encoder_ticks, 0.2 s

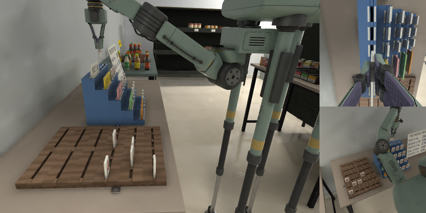R joints -18 120 81 62 66 111 38, 759 -180 298, -1 1 -100, -100 0 1, 5. Torso joints 597. Base. Camera 540 790 400, -6 -92 -38, -100 6 3
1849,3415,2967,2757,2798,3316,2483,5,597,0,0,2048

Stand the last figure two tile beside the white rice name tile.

1822,3382,2973,2828,2809,3268,2454,0,598,0,0,2048
